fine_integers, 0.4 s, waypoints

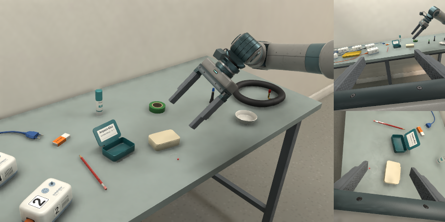R 401 -592 138, 60 -30 -75, -21 -95 21, 110. L 681 53 232, -6 -100 -7, -100 6 2, 128. Camera 1113 44 682, -62 -61 -50, -73 68 6
40096,-59167,13812,27011,-1928,9524,10950,68148,5279,23196,12263,-12752,11176,12800

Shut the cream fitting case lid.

done
